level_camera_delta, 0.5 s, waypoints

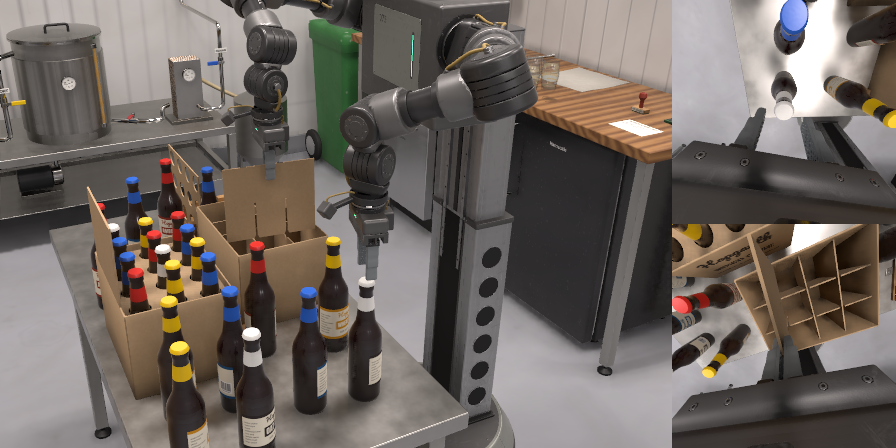R -147 640 1566, 0 100 0, -34 0 94, 2. L 61 689 1233, 0 100 0, -22 0 98, 50. Base. Camera 988, 0 44 90, 100 0 0

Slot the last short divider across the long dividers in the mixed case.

R500516500499485501498 L500500500500500500500
